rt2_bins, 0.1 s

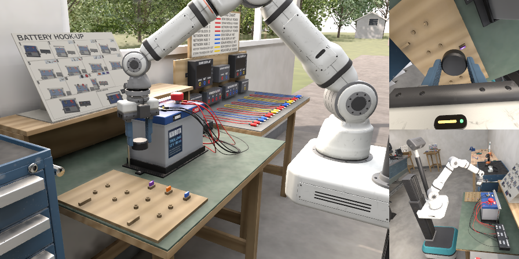R 574 302 167, 1 1 -100, -41 -91 -1, 48. Base. Camera -48 1008 487, 50 -82 -30, -85 -52 1

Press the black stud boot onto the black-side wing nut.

0 134 113 144 128 128 128 170 128 128 128
